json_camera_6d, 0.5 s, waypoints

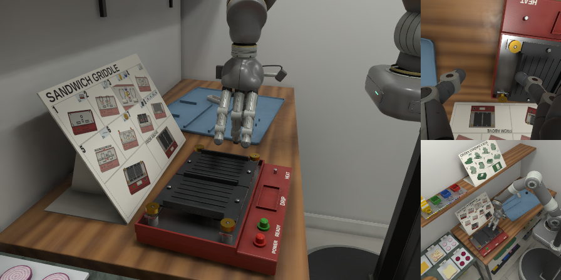R 75 -35 833, -1 91 40, -23 39 -89, 90, tips 0 -58 176, 30 125 157, 0 56 179, -30 125 157. Base. Camera 1301, 3 -91 -42
{"arm": {"position": [0.075, -0.035, 0.833], "rotation": [0.974, 0.105, -0.201, -0.226, 0.391, -0.892], "gripper": 0.090, "thumb": [0.000, -0.058, 0.176], "index": [0.030, 0.125, 0.157], "middle": [0.000, 0.056, 0.179], "ring": [-0.030, 0.125, 0.157]}, "base": [0.000, 0.000, 0.000]}

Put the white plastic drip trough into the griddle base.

{"arm": {"position": [0.062, -0.096, 0.966], "rotation": [0.681, 0.323, -0.657, -0.732, 0.267, -0.627], "gripper": 0.091, "thumb": [0.000, -0.058, 0.176], "index": [0.030, 0.125, 0.157], "middle": [0.000, 0.056, 0.178], "ring": [-0.030, 0.125, 0.157]}, "base": [0.000, 0.000, 0.000]}
